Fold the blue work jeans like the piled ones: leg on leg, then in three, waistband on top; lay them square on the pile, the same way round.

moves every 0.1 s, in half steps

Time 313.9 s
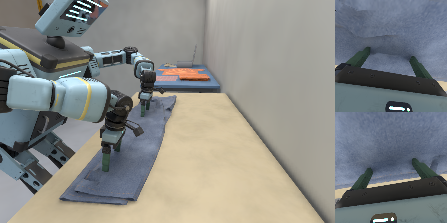C520 R448598395480598502491500400110e410518341 L464598516486599503484501401110e438519580

L502490502499500496497
L501478506499498494494
R500500500 L505470509499498492500e486492518
L509468511499498492500
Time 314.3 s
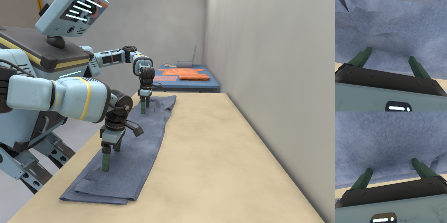C520 R448598395480598502491500400110e410518341 L464594517490599502485501401104e436517583

L512468516497498492500
L516468518497498490495
L519472523499498490500
L523480525499496488491
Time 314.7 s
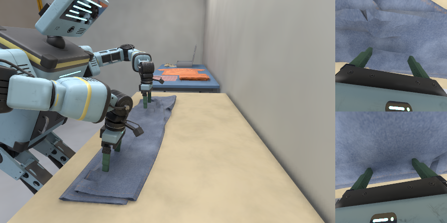C520 R448598395480598502491500400110e410518341 L468587522498600500487500401092e432514587

L532490534498496484500
L541496543498496482490
L558496556499494478500
R502502500498500500500 L569496565499494478489e472514529
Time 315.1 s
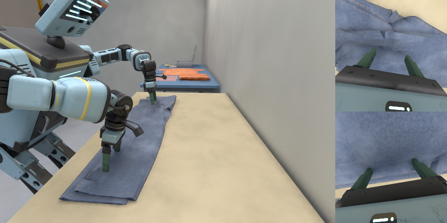C520 R448598395480598502491500400110e410518341 L477586530511599499490500400080e427514593

L572498567499494478500e472518529
L569500565499494478491
L556498553499494476500
L541500541499494478500
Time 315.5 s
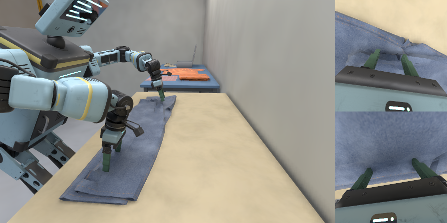C520 R449598395480598501491499400110e410518342 L492585544529596499495500400060e422517598

L527506528500496486500
L516514518499498492500
R500502500 L511522511501500494500
L509526511500500496500
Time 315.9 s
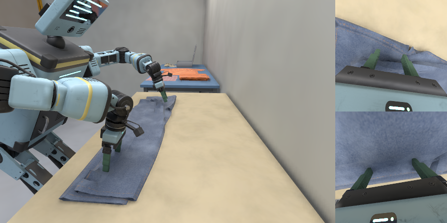C520 R449598395480598501491499400110e410518342 L496588548535594499496500400060e420519599

R500504500 L507530509500500496500
R500504500 L505530507
L501530504500500498500
R500502500 L502524502
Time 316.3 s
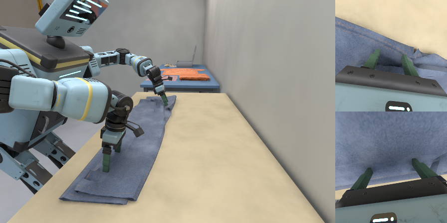C520 R448598395480598501491499400110e410518342 L497595550537593499496500400060e420521599

L500514500498500498500
hold
hold
hold
R500504500 L502506500e500508500
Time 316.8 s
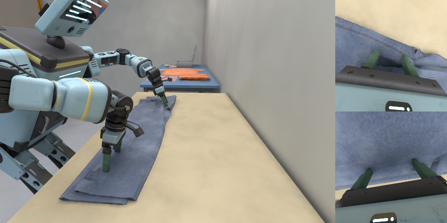C520 R448598395480598501491499400110e410518342 L497596549538593498496499400060e420522599

L502510500e502508500
R500504500 L502510500e502506498
L502506498
hold
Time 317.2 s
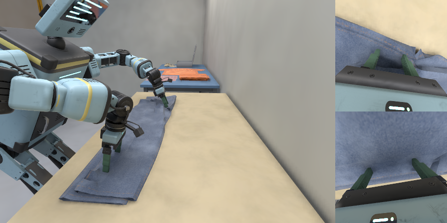C520 R448599395480598501491500400110e410519342 L497598549538593498496499400060e420523599

R498504500 L502504500
R496504500 L506502501
R494504501 L508504499
R492504501500500502500 L510504499
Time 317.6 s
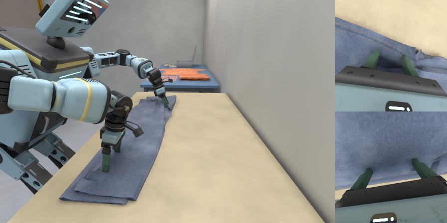C520 R448599395480598501491500400110e410518342 L498598549538593498496499400060e421523599

R490504501 L510502499
R488504501 L512502499
R488504501 L514502498
R486504500 L514502498
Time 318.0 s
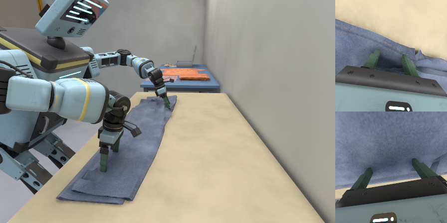C520 R446599395480598501491500400110e409518341 L500598549538593498496499400060e423523598

R486504498 L514502500
R490504499 L510502499
hold
hold
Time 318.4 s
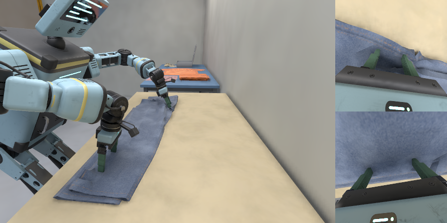C520 R445599395480598501491500400110e408518340 L502598549538593498496499400060e424523597

hold
R498492500500498500496 L502492500
R498478498500498498490 L504480500
R499468496499500496500 L506470499
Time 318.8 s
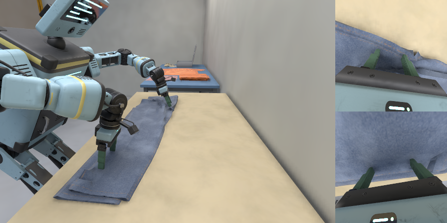C520 R444595395481598501492500400100e407517340 L503595549538593498496499400060e424522597

R499462496499500494496 L506466497
R499464496499500494500 L504466497
R499468492501500494491 L504466497e500494500
R498476486501500494500 L503470492
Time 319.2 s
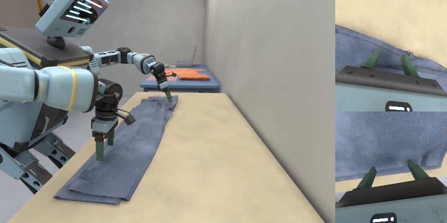C520 R444589394485599501492500400087e404514338 L504589548538593498496499400060e423520597

R497486479499500492490 L501476488502502502493
R492492467499500492500e463510477 L503478474501502504500
R487492456499500492491e449518470 L505480458500502504488
R483494441499500490500e434518466 L505482442500504504500
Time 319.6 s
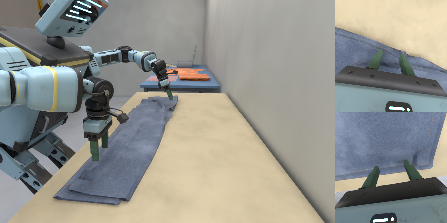C520 R442586387491600500491500400068e395515333 L504584543536593498495500400047e426517594

R480496433499500490492 L504486432501504504496
R478498431499500492500 L505490426501504504500
R478498433499500494495 L505492426500504504497e540494453
R480498437499500494500 L504494432500502504500e533498458
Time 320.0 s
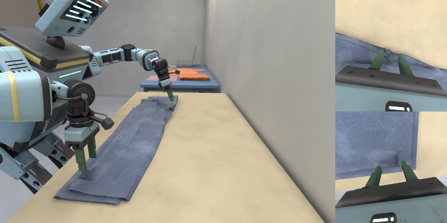C520 R437585371498600500491500400055e379520326 L505581526532595497492500400040e434514584

R483498445499500494500 L503498444500502504500
R490500469 L502498466
R497500490
hold
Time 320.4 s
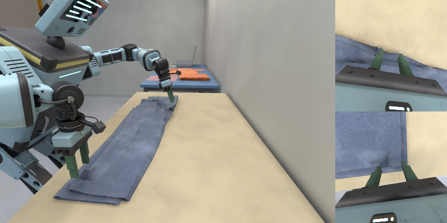C520 R435585365500600500492500400055e370523324 L506581520531595497491500400040e438514579

hold
R499512506 L494516499500500498493
R499524512 L488532501500500498487
R498526516 L488538502
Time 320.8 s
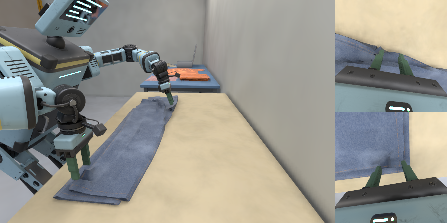C520 R435588367500600499492499400055e372523325 L504585520532595497491500400040e438515580

R498524514 L490534503500500498480
R497524512 L492530503
R497522510502500500500 L492528503498500498477
R499518508 L493526505e497516510
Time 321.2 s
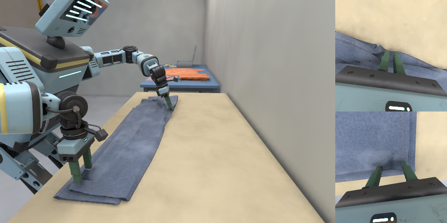C520 R434593369500600500492500400055e373523325 L502592521533594497491500400013e438517581

R499516508e502504498 L493524505500500498495e497518508
R499516506 L495520505
R500514504 L497516506
R500512502 L499516508
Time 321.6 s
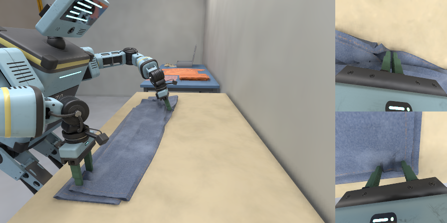C520 R434597370500600500492500400055e375524325 L501596522534594497491500400006e437520582

R500510502 L499514508
R500508502 L501512510500500498500
R500508500500500500492 L502510512500500498503
L504506513500500500503
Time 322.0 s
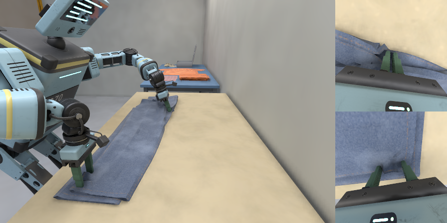C520 R434598370500600500492500400048e375524325 L501598524534594497491500400008e437521583

R500502500500500500490 L504502515500500500497
R500500502500500500492 L506500515
R500500502500500500490 L508500517500500500506
R500500502500500500493 L510500515
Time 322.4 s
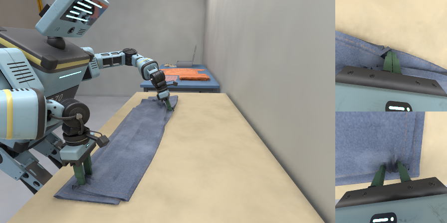C520 R434598371500600500492500400032e375524325 L503598527534594497491500400002e436521584

R501500504500500500490 L510500513
L511500509
R500502504500500500490 L511500507
R500502504500500500490 L514500504
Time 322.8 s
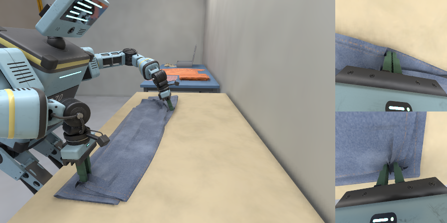C520 R434598372500600500492500400016e376524325 L505598529534594497491500400002e435521584

R500502504500500500494 L514500504
R500500504 L516500504
R500500502500500500495 L516500504
R502502502 L518498502
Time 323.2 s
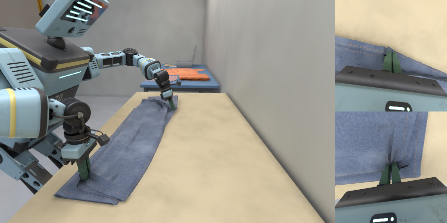C520 R434598372500600500492500400006e377524326 L508598530534594497491500400002e437521583

L518500502
R500502500 L520500504
L520500504e505512495
L522500503e507508491
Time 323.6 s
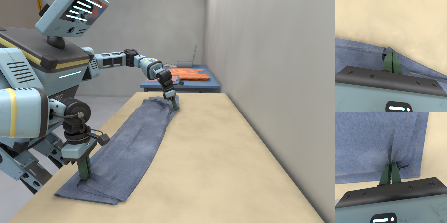C520 R434598373501600500492500400006e377523326 L512598530534594497491500400001e438522582

L522502505e510504487
Re500504498 L516500504
hold
R498502500500500502500
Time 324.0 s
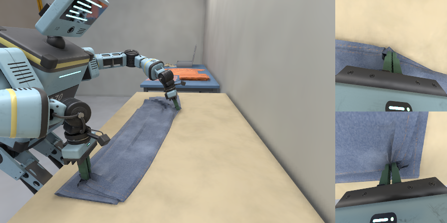C520 R434598373500600500492500400006e377524326 L514598530534594497491500400001e439523580

hold
R500502498
R500498498
R498488498 L500502502
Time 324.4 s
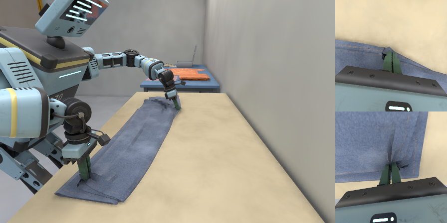C520 R434598373500600500492500400006e377523326 L515598530534594497491500400001e439523580

R498478498 L502504502
R496470500 L502504502
R496466500 L500504502
R494464499 L500504502
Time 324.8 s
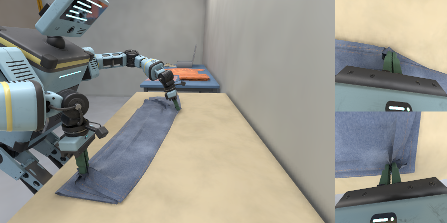C520 R434591372500600500491500400006e375523325 L515599530534594497491500400001e439523580

R494466497
R490470497
R488476499
R486484498
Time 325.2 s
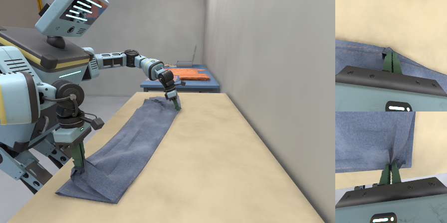C520 R432585372500600500491500400006e372522325 L515599530534594497491500400001e439523580

R486492496
R480500496
R476504495
R474508495
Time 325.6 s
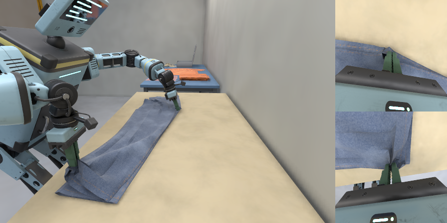C520 R427585372500600500492500400006e368524324 L515599530534594497491500400001e439523580

R476510495
R482512496
R488514497
R492518497
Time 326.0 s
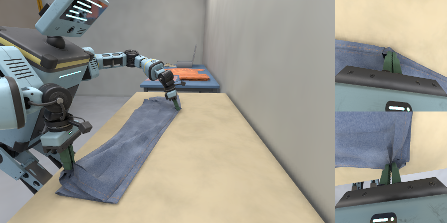C520 R424588371500600500492500400006e364526324 L515599530534594496491500400001e439523580

R494524497
R496526498
R496526500
R498524500
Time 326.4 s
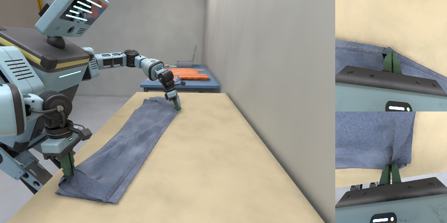C520 R423593371500600500492500400006e364527324 L515599530534594497491500400001e439523580

R498522498
R500514498
R500506498
hold
hold
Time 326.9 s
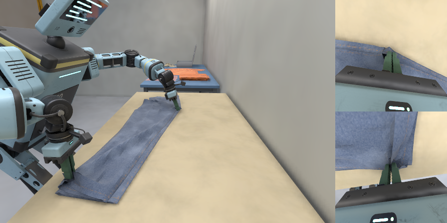C520 R423596371500600500492500400006e364527324 L515599530534594497491500400001e439523580

R502506498
R504512499
R502512498 L500500502
R502510498500500500504 L500498502
